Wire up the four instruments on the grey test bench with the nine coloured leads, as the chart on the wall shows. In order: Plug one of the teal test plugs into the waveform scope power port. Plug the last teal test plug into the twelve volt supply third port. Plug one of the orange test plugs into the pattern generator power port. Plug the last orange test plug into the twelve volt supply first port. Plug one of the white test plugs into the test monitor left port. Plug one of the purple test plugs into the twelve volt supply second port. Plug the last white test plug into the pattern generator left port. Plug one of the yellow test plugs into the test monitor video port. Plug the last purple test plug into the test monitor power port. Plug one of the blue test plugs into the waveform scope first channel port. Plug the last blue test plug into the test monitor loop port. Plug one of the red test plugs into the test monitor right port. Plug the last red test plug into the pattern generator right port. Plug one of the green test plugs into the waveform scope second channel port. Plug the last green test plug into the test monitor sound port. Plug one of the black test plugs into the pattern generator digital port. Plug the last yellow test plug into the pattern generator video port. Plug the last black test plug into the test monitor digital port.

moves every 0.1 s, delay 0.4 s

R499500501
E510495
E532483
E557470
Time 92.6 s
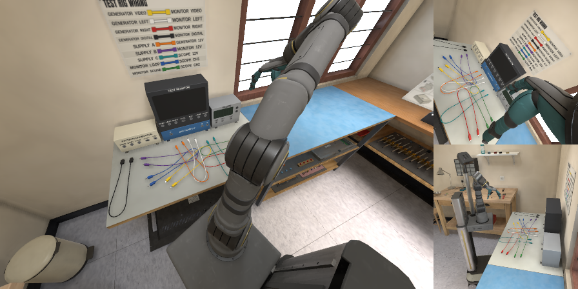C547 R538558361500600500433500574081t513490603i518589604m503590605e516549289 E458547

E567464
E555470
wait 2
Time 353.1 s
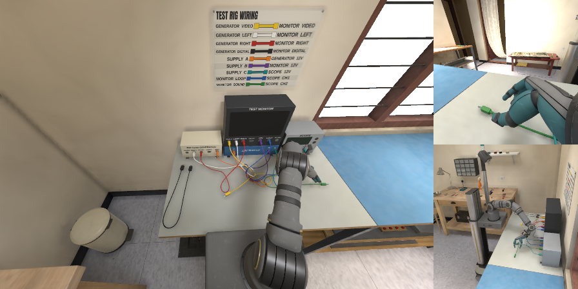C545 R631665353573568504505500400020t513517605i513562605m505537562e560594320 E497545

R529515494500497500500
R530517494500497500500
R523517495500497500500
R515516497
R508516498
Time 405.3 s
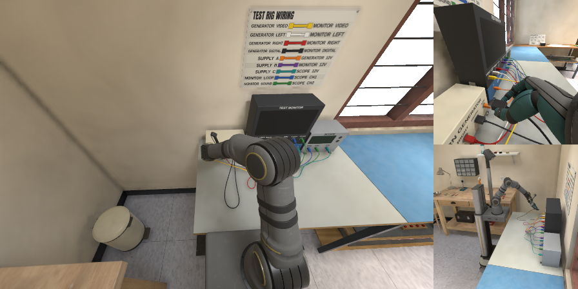C545 R527638381505571571600500492007t514526604i513554605m506538552e531558295 E497545

R569502508499497500500
R568503508499497500500
R568503509500497500500
R565504510500497500500
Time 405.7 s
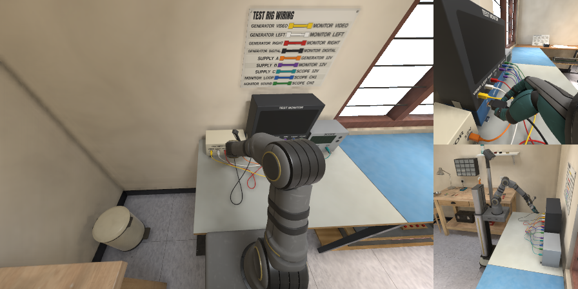C545 R551638384503571571600500495007t514526604i513554605m506538552e538556292 E497545

R559505511500497500500
R544510515
R527514520
R512516522
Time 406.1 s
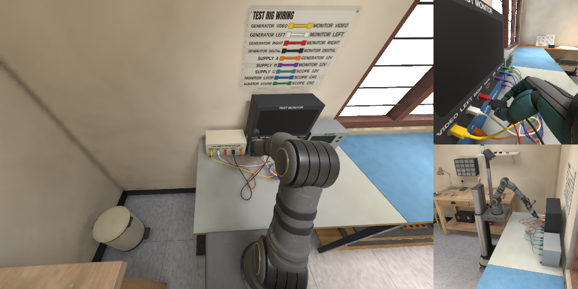C545 R575639387501572570600500499007t514526604i513554605m506538552e544557294 E497545

R504515520
R501510512
R499505506
hold
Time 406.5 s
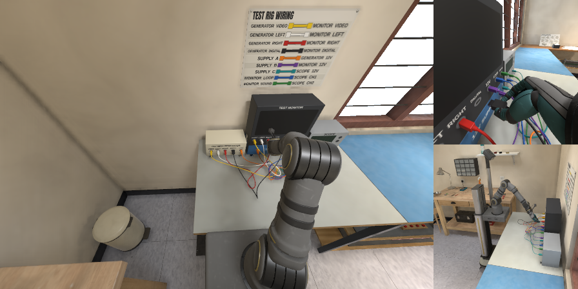C545 R589643392499572570600500501007t514526604i513554605m506538552e548562300 E497545

hold
hold
hold
R500499504
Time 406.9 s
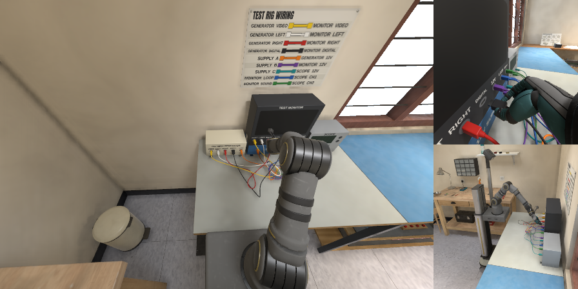C545 R589646396499572570600500501007t514526604i513554605m506538552e549564303 E497545

R500499507
R500499509
R499499509
R499500509
R499500509
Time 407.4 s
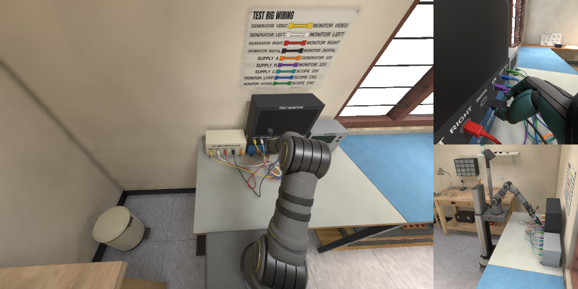C545 R589646397499572570600500501007t514526604i513554605m506538552e549565304 E497545

hold
hold
R499500503
hold
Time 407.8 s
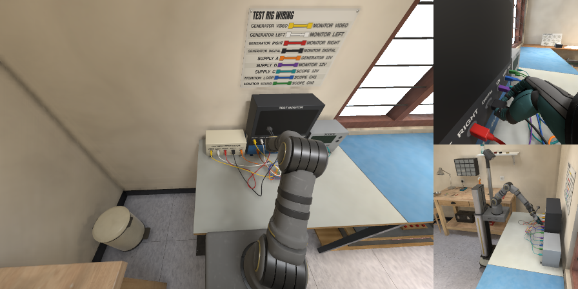C545 R589646400499572570600500501007t514526604i513554605m506538552e549566305 E497545

hold
R497501503500499500500t503517494i502484494m500500501
R495501503t505528488i505473488m500499501
R494501504t506536481i507466481
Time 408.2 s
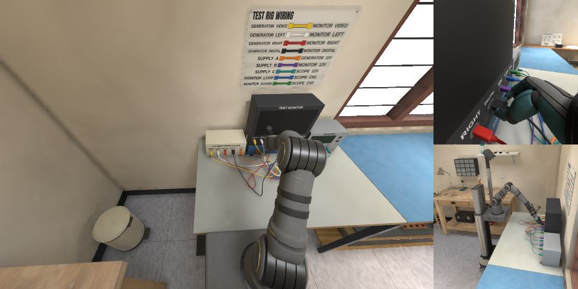C545 R589646401499572570600500501007t513526604i513554605m506538552e549566306 E497545

R495501506i508466480
R495501507i508465480
R496502508
R496502508m500501499
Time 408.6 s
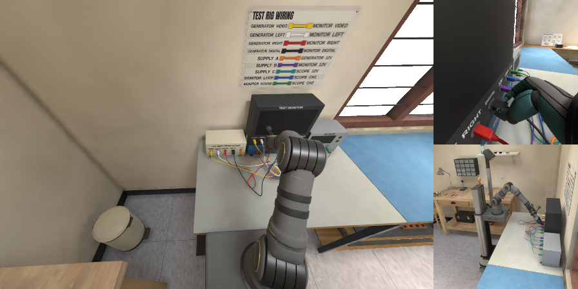C545 R588646401499572570600500501005t513528604i513554605m506538553e549566306 E497545

hold
hold
hold
R497501507
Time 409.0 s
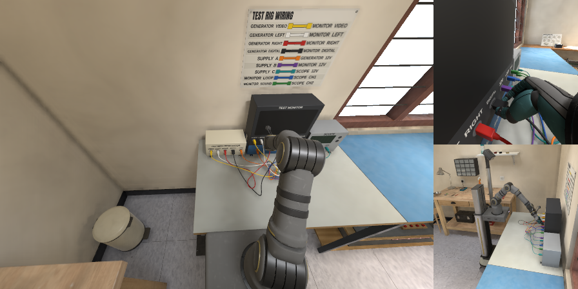C545 R588646402500572570600500501004t513529604i513554605m506537553e549567307 E497545

R497501508
R498501509
R497501510
hold
hold
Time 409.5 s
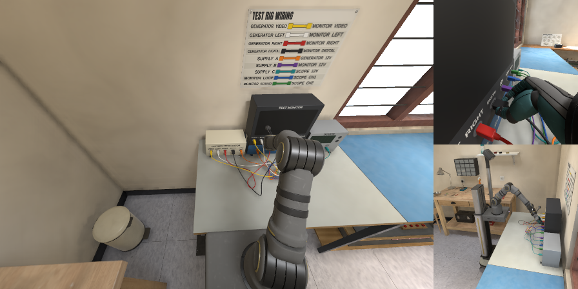C545 R588646402500572570600500501005t513529604i513554605m506538552e549567307 E497545

hold
hold
hold
hold
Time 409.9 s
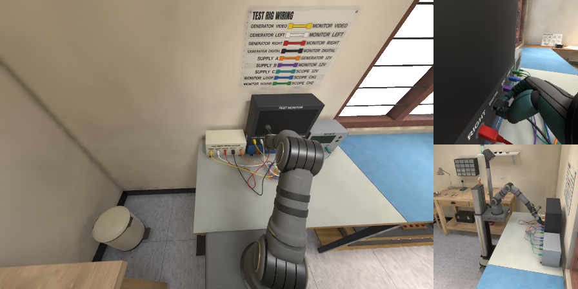C545 R588646403499572570600500501005t512529604i513554605m506538552e549568307 E497545

R497501504
R498501502
R499501499
R499501497
R499500497
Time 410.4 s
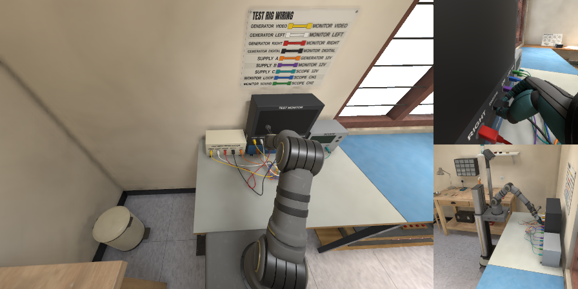C545 R588646403499572570600500501005t512529604i513554605m506538552e549568307 E497545

hold
hold
hold
R500500500t503519493i504480493
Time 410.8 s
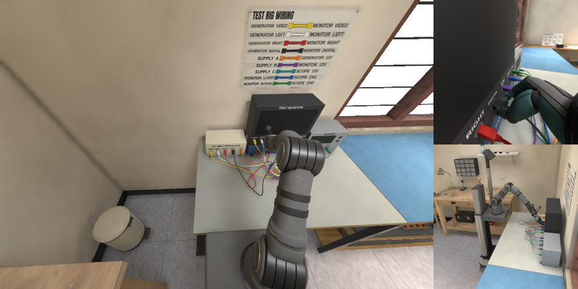C545 R588646402499572570600500502005t513528604i513554605m506538552e549567306 E497545

Rt499500500i500499500
Rt500499500i499501500
Rt499499500i498501500
Rt500499499i500501499
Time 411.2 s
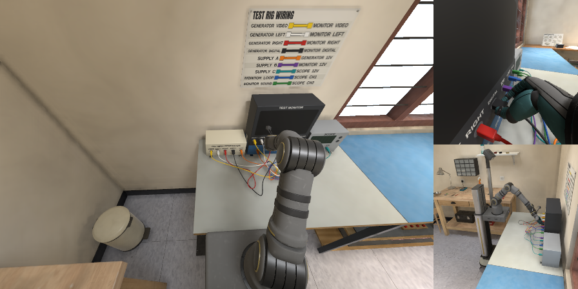C545 R588646402499572570600500502005t514528604i513554605m506538552e549567306 E497545

R500497498t500498500i500502500
R501486489t500489500i500508500m500499504
R500474478t499486500i500513500m500499505
R491468464501501500500i500509500m500500505
R480468454502501500500i500503500m499500505
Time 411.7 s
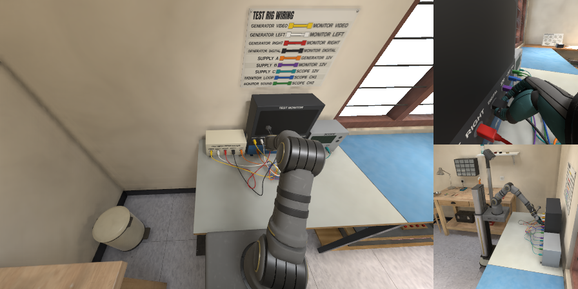C545 R588646402499572570600500502009t514526604i513557605m506538552e549567306 E497545

R470472450502502500500t500498500i500499500m499500504
R467477450502502500500m500499504
R470482456502502500500
R476486462502502500500
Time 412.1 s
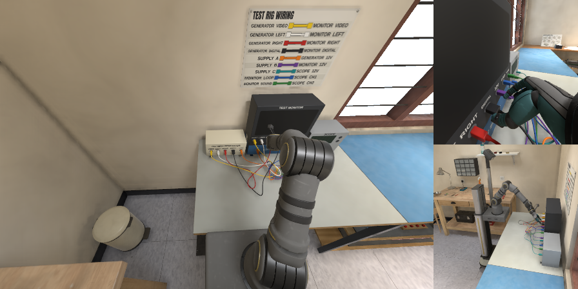C545 R587638394499571570600500501027t513513604i513568605m506537558e546558295 E497545

R486490468
R493493474
R498496484
R500498493
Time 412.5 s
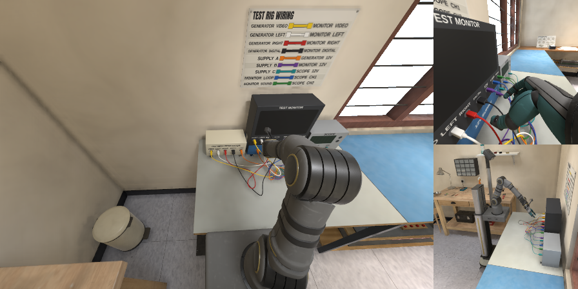C545 R576630377501569573600500499027t513512604i513567605m505536562e541551279 E497545

hold
R501500500
hold
hold
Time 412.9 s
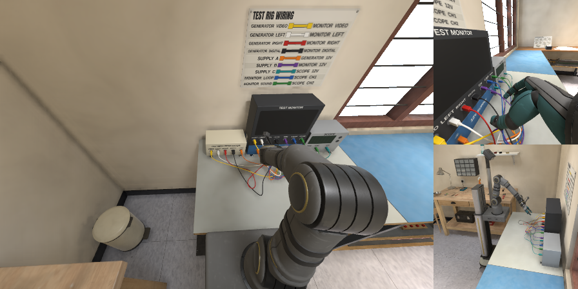C545 R573627369501568573600500498027t513512604i513567605m506536562e539549272 E497545

hold
hold
hold
hold
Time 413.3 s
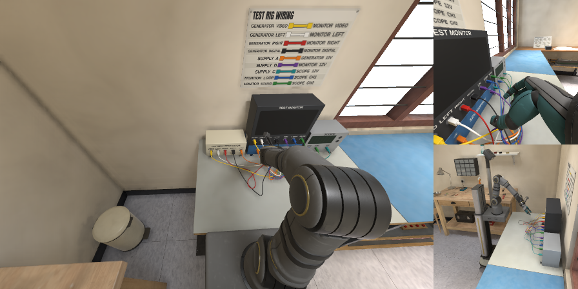C545 R573627369501568573600500498027t513512604i513567605m506536562e539549272 E497545

hold
hold
hold
hold
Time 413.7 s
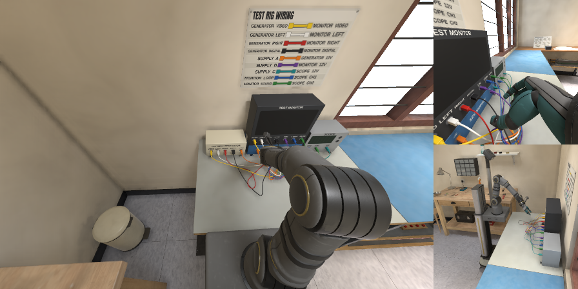C545 R573627369501568573600500498027t513512604i513567605m506536562e539549272 E497545

done
